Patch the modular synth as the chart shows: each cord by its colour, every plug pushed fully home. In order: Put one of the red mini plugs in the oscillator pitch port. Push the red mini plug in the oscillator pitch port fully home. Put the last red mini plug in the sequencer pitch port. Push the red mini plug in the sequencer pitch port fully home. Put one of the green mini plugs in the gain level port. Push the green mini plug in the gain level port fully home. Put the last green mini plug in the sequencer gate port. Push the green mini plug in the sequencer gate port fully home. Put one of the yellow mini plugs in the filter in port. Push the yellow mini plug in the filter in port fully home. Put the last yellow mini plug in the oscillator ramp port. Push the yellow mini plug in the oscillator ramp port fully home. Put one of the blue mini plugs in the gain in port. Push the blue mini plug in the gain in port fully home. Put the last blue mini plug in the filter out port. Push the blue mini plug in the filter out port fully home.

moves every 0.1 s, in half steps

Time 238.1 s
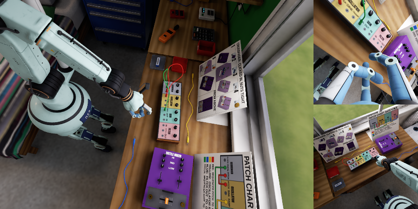C565 R497678325547588491509485402026t500528602i514509647m485509647e403566346

Rt500500501i501500500
Rt500491516i509504503m492504503
Rt500460542i527515506m474515506
Rt500419546i544525503m456525503
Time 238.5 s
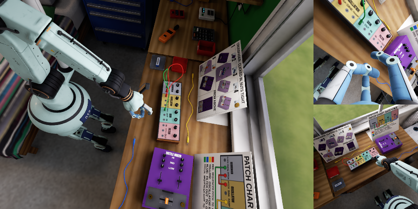C565 R497678324547588491509485402032t500517622i524514650m476514650e403566346

Rt500406526i546527497m454527497
Rt500434504i532519494m467519494
Rt500464494
hold
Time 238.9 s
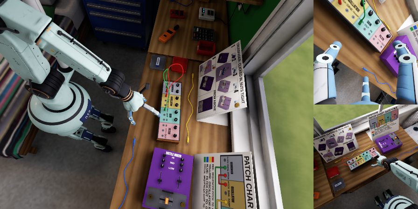C565 R497678324547588491509485402140t500424649i569540648m431540648e403566346

Rt500494498m498501499
Rt500498499
R514498490506512502500t500511500i492495500m509495500
R540492471519536508500t500513500i490494500m510494500
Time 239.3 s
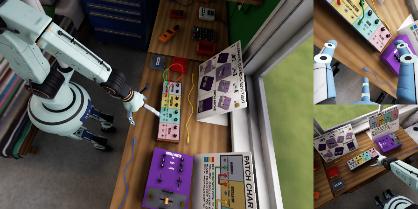C565 R498677324546588491505487401142t500421647i568540647m431540647e404566345

R562490457527554513500i491494499m509495499
R572490452529562514500t500507499i492495499m509495499
R574494453526564515500t500505500i491495500m509495500
R577498455524564514500t500505500i490494500m510494500
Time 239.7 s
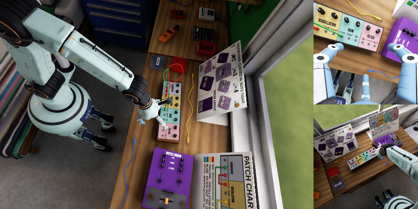C565 R511676315534594493468504405116t500433647i557533647m443533647e421572340

R581504457523564515500t500506500i490494500m510494500
R584510464521564516500t500507500i490494500m510494500
R586516468517566514500t500508500i490494500m510494500
R587522473515566514500t500508499i490494497m510494497
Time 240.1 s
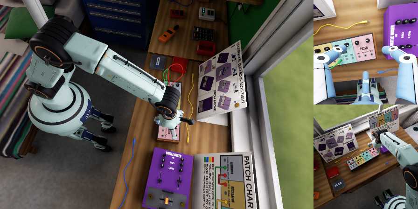C565 R528677307519598496427512433092t500441647i545526647m455526647e442585333

R589530477513566513500t500508499i490494493m510494493
R590536480510566511500t500508500i490494490m510494490
R580542483505564511500t500510499i489494489m511494489
R568552487503560509500t500512494i490495493m510494493
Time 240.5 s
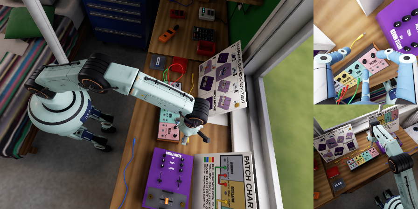C565 R547684302506600499403506478065t500451646i531518638m468518638e463611327

R552558491501546506500t500512490i491495496m509495496
R533558493502524501500t500512488i496498499m502499499
R519556496t500511492i496498499m504498499
R508556498t500508496
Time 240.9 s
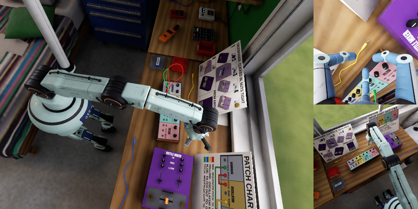C565 R556698300501600500400501506039t500469634i522513633m477513633e472634324

R506550499t500506499
R503544499t500502501m501500500
R501534498t500498500i493495496m507496496
R500516500t500502499i500499500m501500500
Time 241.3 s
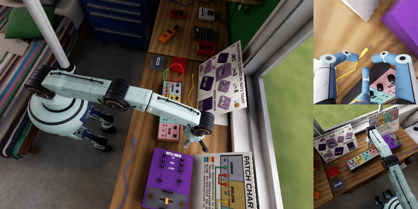C565 R557707300501600500400501505033t500474633i520512632m480512632e473637324

Rt500503499i501501501m499500501
Ri503502502
Rm498501501
hold
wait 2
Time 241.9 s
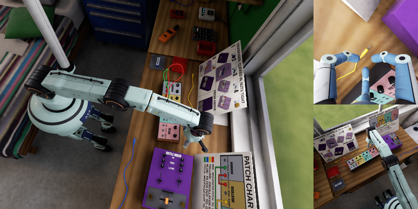C565 R557709300502600500400502505030t500476632i520511633m480512633e473636324

R501510498
R501522498499498502500
R501528498
R503526499
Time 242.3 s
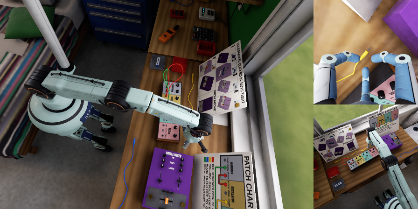C565 R557713300501600500400501505031t500476632i520512633m480512633e473640324

R503522499
R500520500
R500518500
R500516500
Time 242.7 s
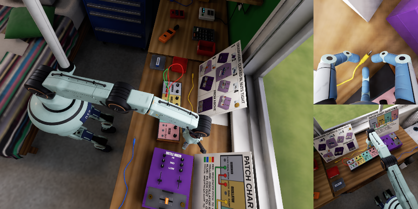C565 R557716300501600500400501505031t500476632i520512633m480512633e474642324

R500516500
R500514500
R500508500
hold
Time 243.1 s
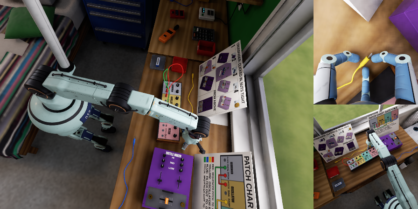C565 R557720300501600500400501505031t500476632i520512633m480512633e474643324

hold
Rt500505500i496498500m505497500
hold
Rt500505500i496497500
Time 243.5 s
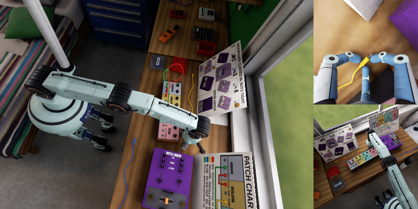C565 R557720300501600500400501505023t500481632i517510633m483509633e474643324

Rt500504500i496497500m505497500
Rt500503500i496497500m505497500
Rt500503500i495498500m505497500
Rt500504500i495498500m505497500
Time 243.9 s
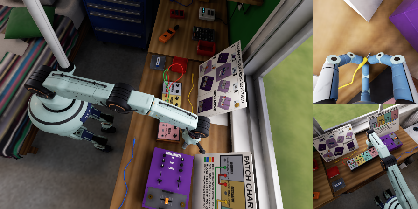C565 R557720300501600500400501505013t500484633i513508633m489507633e474643324

Rt500499500i500500499m505497500
Rt500501499i498498498m502499498
Rt500503497i496497496m503498496
hold
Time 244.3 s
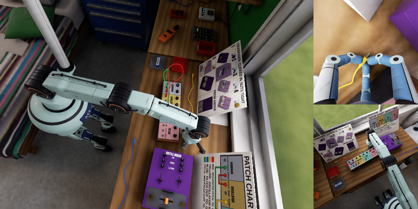C565 R557720300501600500400501505009t500484632i510507631m491506632e474643324

Rt500504498i496497498m503497497
Rm503497498
hold
hold
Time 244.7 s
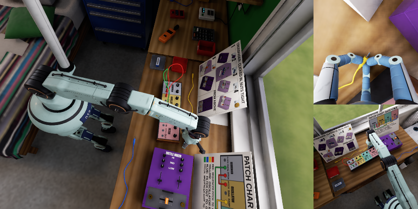C565 R557720300501600500400501505007t500485632i508506631m492506631e474643324

hold
R500492500
R500484500
R500480500
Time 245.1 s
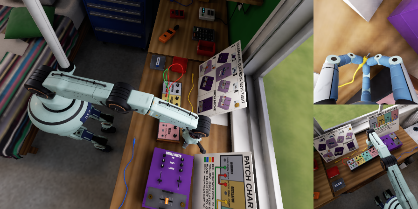C565 R557718300501600500400501505007t500485632i508506631m493506631e474642324

R500480500
R500478500
R500476500
R500474500
